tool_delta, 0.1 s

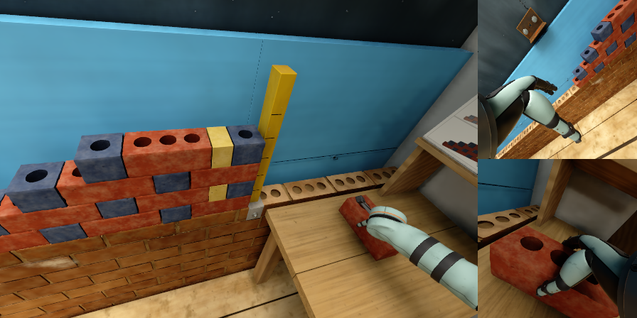R 516 575 393, 2 92 39, 96 -12 24, 81, tips 12 -4 104, 17 91 101, 2 89 105. L -480 113 -124, -1 100 0, 35 0 -94, 81, tips 13 10 103, 18 -89 104, 3 -90 105. Base. Head -22 23. Camera 1190, 9 67 74, 99 -13 0

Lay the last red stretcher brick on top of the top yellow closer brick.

R502500492500500500487t501532499i500479504m501485501 L499501501500500500500
